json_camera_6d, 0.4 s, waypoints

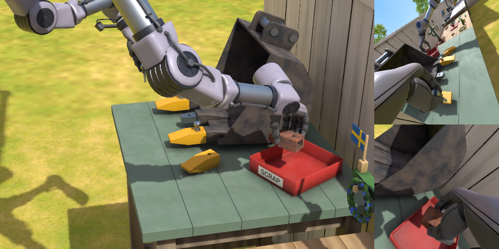R 251 31 1651, 0 89 45, 60 -36 71, 34, tips 16 22 124, 23 71 125, 5 71 125, -13 71 122, -33 69 109. L -138 -176 1958, 13 89 44, -73 -22 65, 6, tips 15 -36 124, 21 -57 125, 5 -57 125, -11 -51 122, -29 -53 110. Base. Camera 879, 0 -89 -45
{"right": {"position": [0.251, 0.031, 1.651], "rotation": [-0.797, -0.277, 0.537, 0.604, -0.359, 0.711], "gripper": 0.034, "thumb": [0.016, 0.022, 0.124], "index": [0.023, 0.071, 0.125], "middle": [0.005, 0.071, 0.125], "ring": [-0.013, 0.071, 0.122], "little": [-0.033, 0.069, 0.109]}, "left": {"position": [-0.138, -0.176, 1.958], "rotation": [-0.675, 0.401, -0.620, -0.727, -0.217, 0.651], "gripper": 0.006, "thumb": [0.015, -0.036, 0.124], "index": [0.021, -0.057, 0.125], "middle": [0.005, -0.057, 0.125], "ring": [-0.011, -0.051, 0.122], "little": [-0.029, -0.053, 0.110]}, "base": [0.000, 0.000, 0.000]}

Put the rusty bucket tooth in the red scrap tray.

{"right": {"position": [0.271, 0.035, 1.645], "rotation": [-0.789, -0.274, 0.550, 0.614, -0.363, 0.700], "gripper": 0.020, "thumb": [0.022, 0.076, 0.094], "index": [0.020, 0.041, 0.113], "middle": [0.005, 0.052, 0.118], "ring": [-0.012, 0.062, 0.119], "little": [-0.034, 0.065, 0.109]}, "left": {"position": [-0.138, -0.176, 1.958], "rotation": [-0.675, 0.400, -0.620, -0.727, -0.217, 0.651], "gripper": 0.000, "thumb": [0.018, -0.053, 0.117], "index": [0.020, -0.046, 0.121], "middle": [0.005, -0.047, 0.120], "ring": [-0.011, -0.051, 0.122], "little": [-0.030, -0.053, 0.110]}, "base": [0.000, 0.000, 0.000]}
